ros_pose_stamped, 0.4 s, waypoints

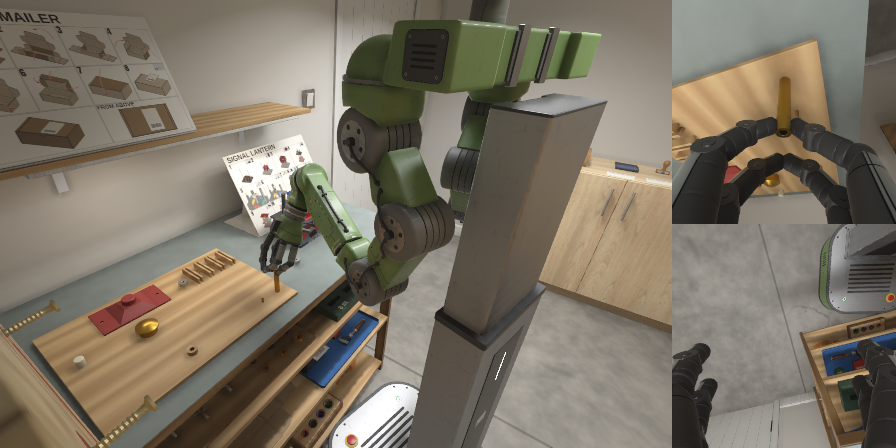R 164 -463 90, 0 0 -100, 0 100 0, 126, tips 18 -74 147, 18 74 147, -18 74 147, -18 -74 147. L 338 285 94, 5 47 -88, -99 11 0, 8, tips 18 11 146, 18 -13 146, -18 -5 145, -18 5 145. Base. Camera -328 650 635, 66 -58 -48, -65 -76 3
right_pose: {position: {x: 0.1636, y: -0.4631, z: 0.0895}, orientation: {x: 0.001, y: -1.000, z: 0.001, w: 0.001}}
right_gripper: {position: 0.1261}
right_thumb: {thumb_x: 0.0184, thumb_y: -0.0738, thumb_z: 0.1467}
right_index: {index_x: 0.0184, index_y: 0.0737, index_z: 0.1467}
right_middle: {middle_x: -0.0184, middle_y: 0.0737, middle_z: 0.1467}
right_ring: {ring_x: -0.0184, ring_y: -0.0737, ring_z: 0.1467}
left_pose: {position: {x: 0.3385, y: 0.2854, z: 0.0944}, orientation: {x: -0.648, y: 0.722, z: 0.162, w: 0.180}}
left_gripper: {position: 0.0077}
left_thumb: {thumb_x: 0.0184, thumb_y: 0.0111, thumb_z: 0.1462}
left_index: {index_x: 0.0184, index_y: -0.0126, index_z: 0.1459}
left_middle: {middle_x: -0.0184, middle_y: -0.0054, middle_z: 0.1453}
left_ring: {ring_x: -0.0184, ring_y: 0.0054, ring_z: 0.1453}
base: {forward: 0.0000, left: 0.0000, turn_left: 0.000}

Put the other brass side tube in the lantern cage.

right_pose: {position: {x: 0.1635, y: -0.4633, z: 0.0895}, orientation: {x: 0.001, y: -1.000, z: 0.001, w: 0.002}}
right_index: {index_x: 0.0184, index_y: 0.0736, index_z: 0.1467}
right_middle: {middle_x: -0.0184, middle_y: 0.0736, middle_z: 0.1467}
left_pose: {position: {x: 0.3577, y: 0.2700, z: 0.1275}, orientation: {x: -0.595, y: 0.768, z: 0.144, w: 0.185}}
left_gripper: {position: 0.0000}
left_thumb: {thumb_x: 0.0183, thumb_y: 0.0004, thumb_z: 0.1412}
left_index: {index_x: 0.0184, index_y: 0.0042, index_z: 0.1389}
left_middle: {middle_x: -0.0184, middle_y: 0.0082, middle_z: 0.1380}
left_ring: {ring_x: -0.0184, ring_y: -0.0083, ring_z: 0.1381}
base: {forward: 0.0000, left: -0.0001, turn_left: 0.000}
